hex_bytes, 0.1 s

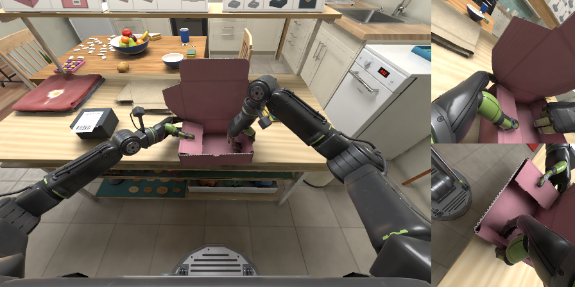R 110 469 391, 39 92 2, -92 39 -2, 27, tips 16 26 123, 23 67 124, 6 69 124, -10 41 59, -21 40 54. L -95 439 443, 94 32 11, 17 -17 -97, 96, tips 17 9 123, 24 -100 126, 6 -106 125, -10 -40 66, -22 -39 60. Base. Head 0 50. Camera 1302, 0 77 64, 100 0 0

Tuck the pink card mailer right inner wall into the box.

8017EF808800800800E788008008008008008008007F3800800800800800800800800800800800800800015800800800800800800800800800800800800800800800800800800800800
